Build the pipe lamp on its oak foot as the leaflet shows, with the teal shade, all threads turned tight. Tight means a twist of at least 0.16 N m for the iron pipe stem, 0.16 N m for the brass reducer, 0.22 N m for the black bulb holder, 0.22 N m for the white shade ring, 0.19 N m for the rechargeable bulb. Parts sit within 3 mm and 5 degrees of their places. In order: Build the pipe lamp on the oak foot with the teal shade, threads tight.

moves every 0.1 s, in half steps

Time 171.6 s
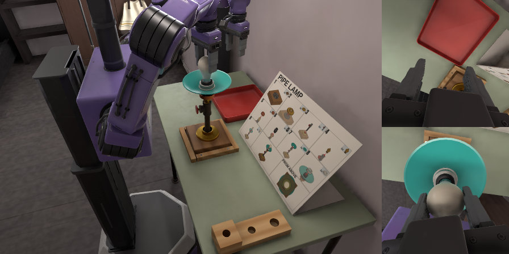C541 R509613452500600500549500413056e484552372 L542630515500600500559500419065e469588554

R498500501501628502500e504502498
R498500501500628500500e500500500
R500500500500628500500e494496502
R500500500502628499500e472486510
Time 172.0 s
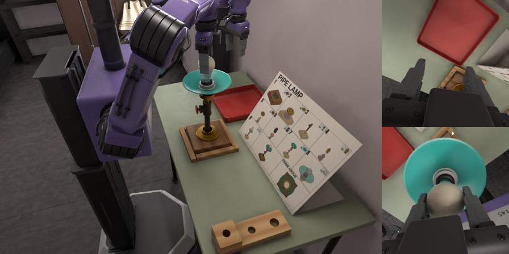C541 R509613452500600500467500406056e483552372 L542630515500600500559500419065e469588554

R500500500500626500500
R500500500499620498500e438476529
R500500500499580498500
R500500500499536498500
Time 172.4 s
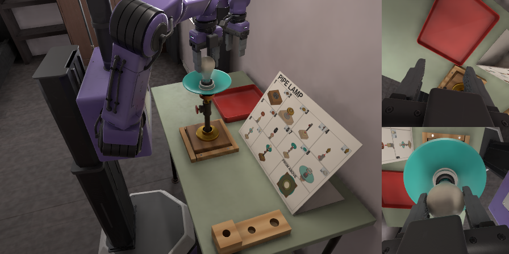C541 R509613452500600500412500453056e474548376 L542630515500600500559500419065e469588554

hold
hold
hold
R500500500500494500516
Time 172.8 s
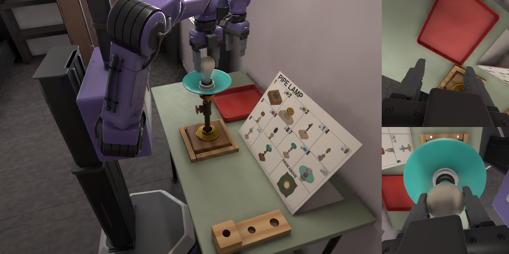C541 R509613452500600500410500456056e474548377 L542630515500600500559500419065e469588554

R500500500500482500500
R500500500500450500500
R500500500500414500500e547518478
R499500498500388500500
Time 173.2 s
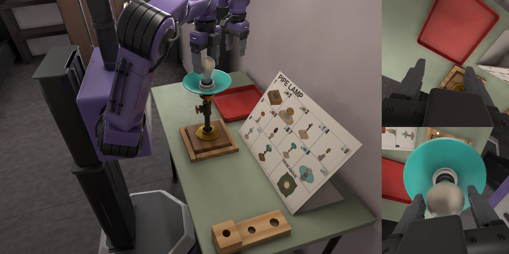C541 R509613452500600500434500425072e478550374 L542630515500600500559500419065e469588554

R501500497501378502500e569534473
R501500497501374502500
R500500500500374500500e568542482
R500500500500372500500
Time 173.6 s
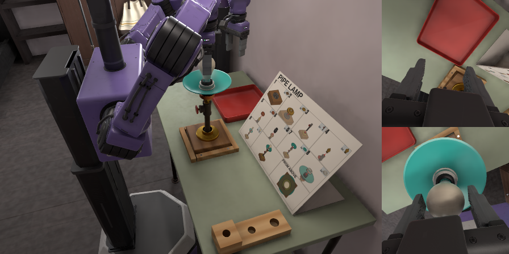C541 R509613452500600500512500401072e491557370 L542630515500600500559500419065e469588554

R500500500500372500500e564548492
R500500500500374500500
R500500500500374500500e556552500
R500502500500374500500
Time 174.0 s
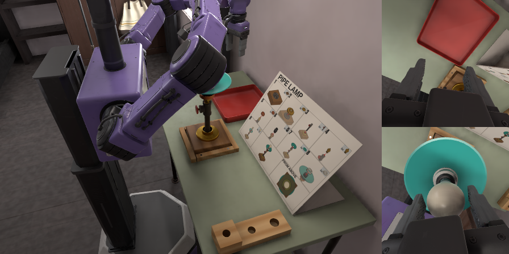C541 R509613452500600500583500444072e502566368 L542630515500600500559500419065e469588554

R500500500500374500500e551558508
R500500500500372500500
R500500500500372500500e544560516
R500500500500374500500
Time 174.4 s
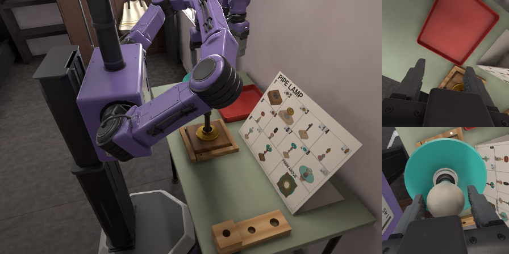C541 R509613452500600500597500526072e511577370 L542630515500600500559500419065e469588554

R500502500500374500500e537560521
R498502501499374498500
R498502501499372498500
R500500500500374500500e512526512
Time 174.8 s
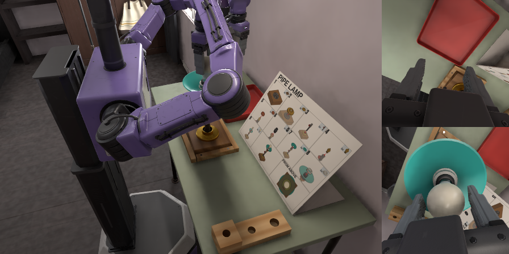C541 R509613452500600500544500590072e518587373 L542630515500600500559500419065e469588554

R500500500500374500500e504510505
R499500498500374500500e500500500
R499500498500372500500e501502502
R500498500500372500500e500500504
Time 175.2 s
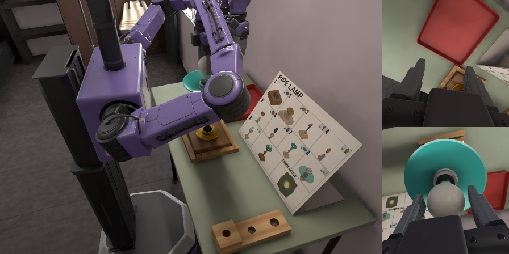C541 R509613452500600500462500593072e518589374 L542630515500600500559500419065e469588554

R500498500500372500500e498498501
R500500500500372500500e499498498
R499500498500374500500e500500500
R499500498500374500500e502502499
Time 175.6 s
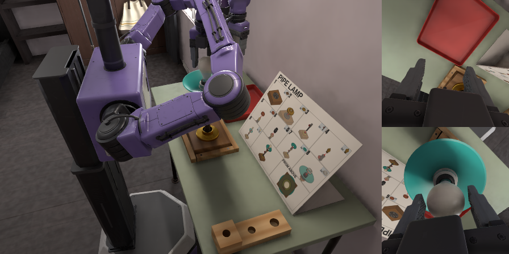C541 R509613452500600500406500533072e518589374 L542630515500600500559500419065e469588554

R500500500500372500500e500500500
R498500501500372500500e502506506
R498500501501380502500e503510503
R500500500501420502500
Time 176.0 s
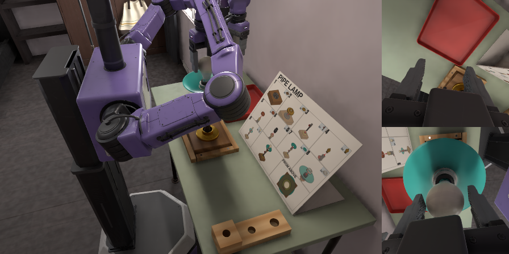C541 R509613452500600500411500454072e519590375 L542630515500600500559500419065e469588554

R502500499500464500500
R500500500
hold
hold
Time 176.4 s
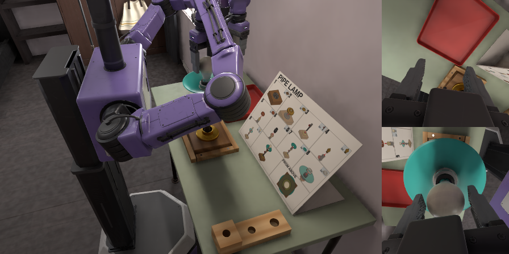C541 R509613452500600500415500447072e519591375 L542630515500600500559500419065e469588554

R500500500500500500479
hold
hold
hold
R499500498500526500493
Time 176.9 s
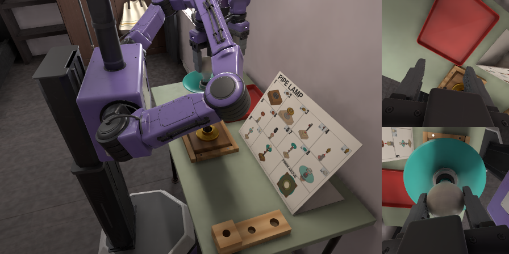C541 R509613452500600500415500447056e519591375 L542630515500600500559500419065e469588554

R499500498500572500504
R499500498500608500500
R500500500500624500500
R500500500500628500500e467442479
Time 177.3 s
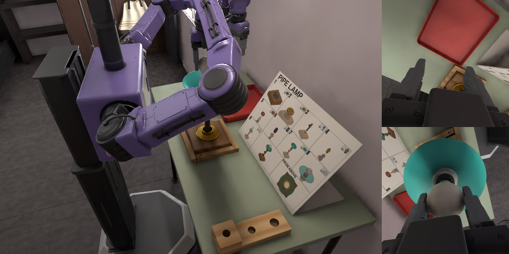C541 R509613452500600500400500504056e515582372 L542630515500600500559500419065e469588554

R499500498500628500500
R499500498500628500500
R499500498500628500500e454444489
R499500498500628500500
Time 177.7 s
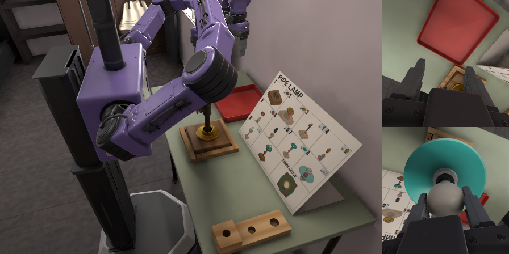C541 R509613452500600500438500578056e507571369 L542630515500600500559500419065e469588554

R499500498500626500500
R500500500500626500500e446448501
R500500500497626499500
R500500500497628499500
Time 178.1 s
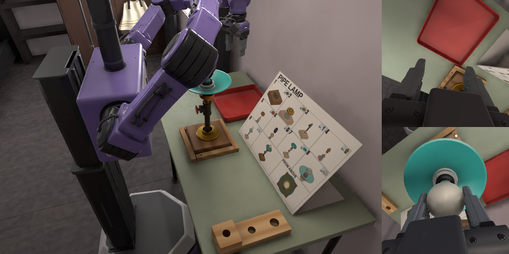C541 R509613452500600500518500598056e497561369 L542630515500600500559500419065e469588554

R499500498499628498500e440454513
R497500499500628500500
R497500499498626501500e450470515
R500500500498626501500e472486512
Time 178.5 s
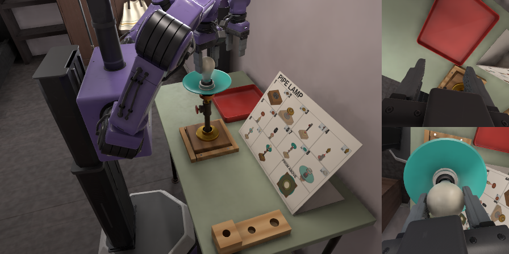C541 R509613452500600501586500551056e485553371 L542630515500600500559500419065e469588554

R500500500498626501500e493498505
R500500500500628500500e503502501
R500500500500628500500e498498501
R500500500500628500500e496498502
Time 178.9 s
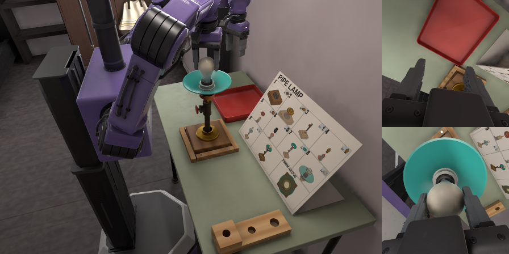C541 R509613452500600500595500469056e484553372 L542630515500600500559500419065e469588554

R500500500500628500500e500500500
R500500500500628500500e504502498
R500500500500628500500e504502498
R500500500500628500500e502500499
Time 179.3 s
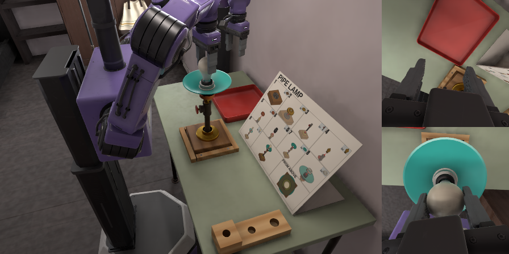C541 R509613452500600500540500408056e484553372 L542630515500600500559500419065e469588554

R500500500500628500500e496498500
R500500500500628500500e494498501
R500500500500628500500e492496501
R500502500500628500500e477488508
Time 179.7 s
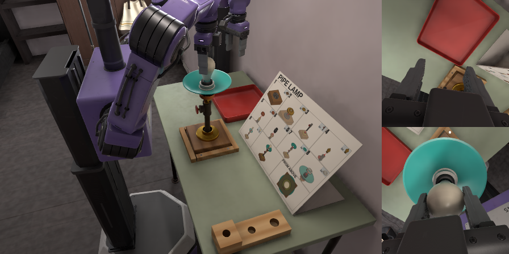C541 R509614452500600500457500410056e483552372 L542630515500600500559500419065e469588554

R500502500500626500500e455480517
R500500500499602498500
R500500500499558498500
hold
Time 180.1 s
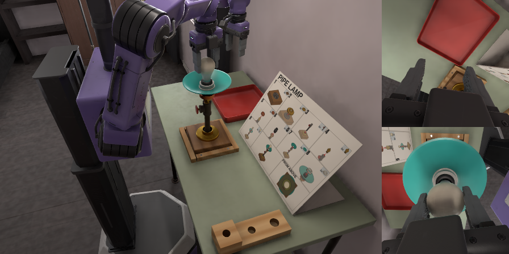C541 R509614452500600500410500456056e476549376 L542630515500600500559500419065e469588554

hold
hold
R499500498500494500516
R500500500500482500500
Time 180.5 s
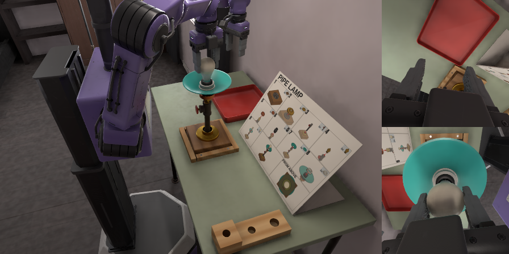C541 R509614452500600500410500456058e475549376 L542630515500600500559500419065e469588554

R500500500500448500500e532512484
R500500500500414500500
R501500497500388500500e563530475
R501500497500378500500
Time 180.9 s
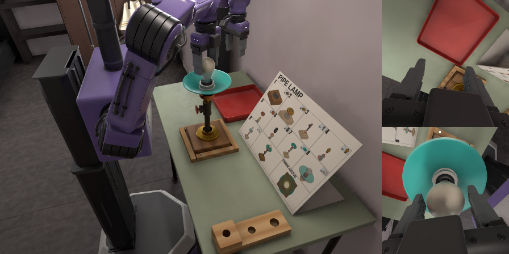C541 R509614452500600500442500419072e483552372 L542630515500600500559500419065e469588554

R500500500500374500500e569540479
R500500500500372500500
R500500500500372500500e564548488
R500500500500374500500
